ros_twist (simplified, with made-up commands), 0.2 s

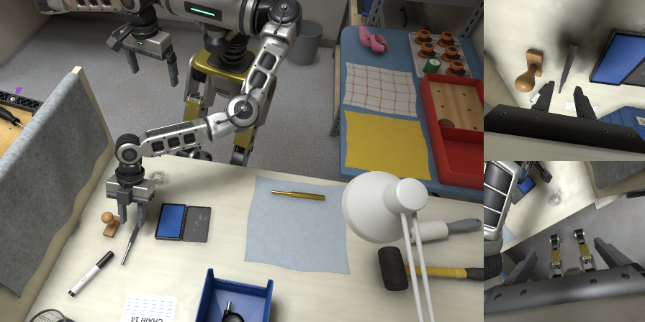R 341 -22 1068, 0 0 -100, 0 -100 0, 110. L 627 46 814, 44 11 -89, -25 97 0, 38. Base. Camera 899 476 1632, -56 -24 -79, -42 91 2

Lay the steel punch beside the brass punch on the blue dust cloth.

right_twist: {linear: {x: 0.000, y: 0.000, z: 0.000}, angular: {x: 0.00, y: 0.00, z: 0.00}}
right_gripper: {position: 0.110}
left_twist: {linear: {x: -0.002, y: -0.001, z: -0.133}, angular: {x: 0.00, y: 0.00, z: -0.05}}
left_gripper: {position: 0.038}
cmd_vel: {linear: {x: 0.000, y: 0.000}, angular: {z: 0.00}}
